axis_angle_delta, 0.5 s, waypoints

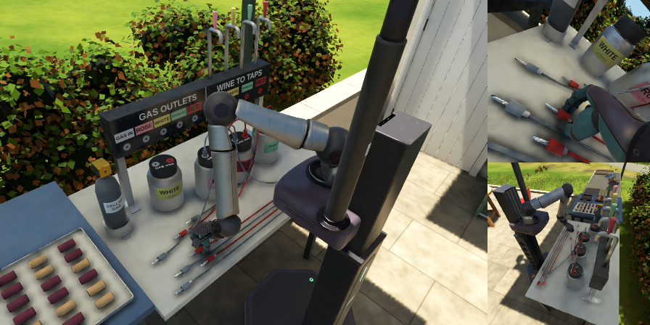R 305 324 15, 0 5 -100, 100 -4 0, 21, tips 15 29 124, 24 64 125, 6 65 125, -10 40 67, -21 39 60. Base. Camera -288 766 993, 53 -57 -62, -70 -71 5

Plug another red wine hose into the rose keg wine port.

position: -0.1 0.0 -0.1; rotation: 0.09 0.98 0.16 0.1; gripper: 1.3; thumb: 0.0 0.2 0.0; index: 0.0 -0.3 0.0; middle: 0.0 -0.5 0.0; ring: 0.0 0.0 0.0; little: 0.0 0.0 0.0
base: 0.0 0.0 0.0
